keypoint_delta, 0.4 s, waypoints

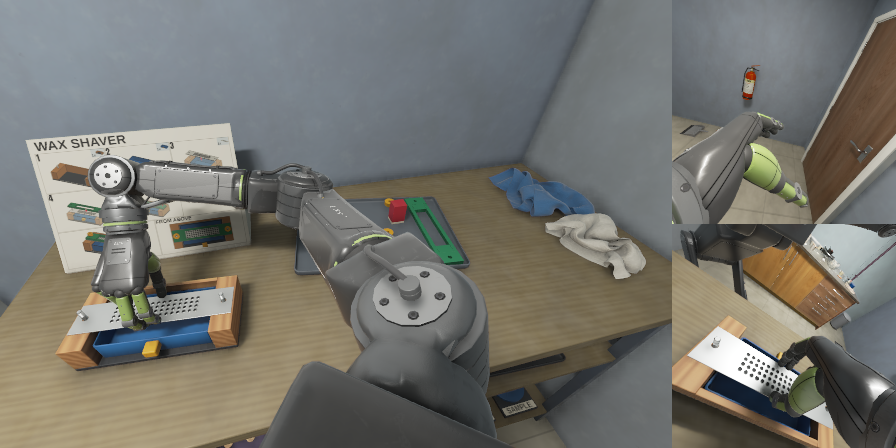R -317 439 305, 0 100 -1, 13 -1 -99, 41, tips 15 20 124, 23 75 125, 6 78 125, -10 43 56, -22 41 52. L -507 28 -148, -58 52 63, 80 20 57, 96, tips 15 12 123, 21 -106 124, 4 -106 125, -13 -107 122, -28 -104 102. Base. Head -67 40. Camera 521, 0 64 77, 100 0 0

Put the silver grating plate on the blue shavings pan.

R500501500498500516502500486t500490500i501508500m500505500r500498506l501498508 L500500500500500501500500501 B500500500
